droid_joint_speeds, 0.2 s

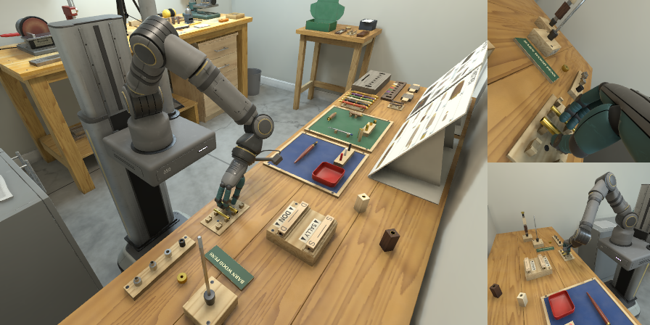R joints 18 37 38 111 110 -81 -34, 448 -44 33, 1 -21 -98, 3 -98 21, 18, tips 13 24 104, 18 55 105, 3 55 105. Torso joints 505. Base. Camera 807 -415 552, -51 61 -60, 77 63 -1

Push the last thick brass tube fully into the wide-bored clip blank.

[-0.03, 0.08, -0.04, -0.04, -0.03, 0.00, 0.04, 0.78, 0.000, 0.000, 0.000, 0.000, 0.000, 0.000, 0.000, 0.000, 0.000, 0.000, 0.000, 0.000, 0.00]
